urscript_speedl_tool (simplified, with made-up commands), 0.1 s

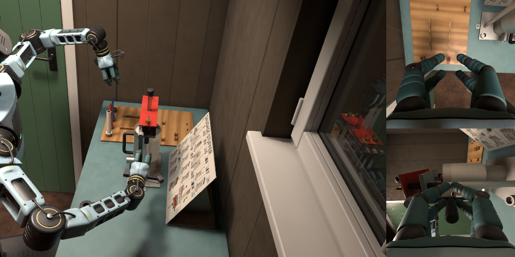R -71 888 1061, 8 2 100, -1 100 -2, 0, tips 18 -8 130, 19 8 130, -19 17 131, -19 -15 131. L -263 804 1478, 34 94 3, 8 0 -100, 20, tips 19 18 131, 19 -18 131, -19 -18 131, -19 18 131. Base. Camera 1870, 7 57 82, 99 -13 0

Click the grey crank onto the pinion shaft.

right: speedl(in_tool([0.019, -0.004, -0.008, 0.00, 0.00, 0.00]), a=5)
right: rq_move(189)
right: set_thumb([0.000, -0.025, -0.002])
right: set_index([0.000, 0.026, -0.001])
right: set_middle([0.000, 0.012, 0.000])
right: set_ring([0.000, -0.025, 0.000])
left: speedl(in_tool([0.000, -0.003, 0.001, 0.00, 0.00, 0.00]), a=5)
left: rq_move(208)
left: set_thumb([0.000, 0.000, 0.000])
left: set_index([0.000, 0.000, 0.000])
left: set_middle([0.000, 0.000, 0.000])
left: set_ring([0.000, 0.000, 0.000])
set_base([0.000, 0.000, 0.00])
